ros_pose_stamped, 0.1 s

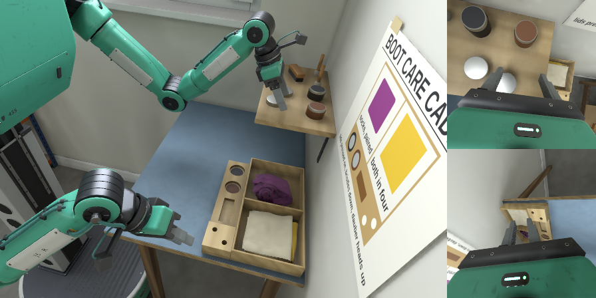R 550 -170 204, 59 23 -78, -81 17 -56, 24. L 713 263 340, 50 0 -87, 0 -100 0, 80. Base. Camera 667 -444 731, -12 74 -66, 97 23 7
right_pose: {position: {x: 0.5503, y: -0.1696, z: 0.2041}, orientation: {x: -0.632, y: 0.700, z: -0.120, w: 0.311}}
right_gripper: {position: 0.0235}
left_pose: {position: {x: 0.7129, y: 0.2628, z: 0.3396}, orientation: {x: -0.966, y: 0.001, z: -0.257, w: 0.000}}
left_gripper: {position: 0.0802}
base: {forward: 0.0000, left: 0.0000, turn_left: 0.000}

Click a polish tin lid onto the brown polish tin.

right_pose: {position: {x: 0.5504, y: -0.1698, z: 0.2041}, orientation: {x: -0.632, y: 0.700, z: -0.119, w: 0.311}}
left_pose: {position: {x: 0.7088, y: 0.2711, z: 0.3396}, orientation: {x: -0.966, y: 0.001, z: -0.257, w: 0.000}}
left_gripper: {position: 0.0752}
base: {forward: 0.0002, left: 0.0000, turn_left: 0.000}
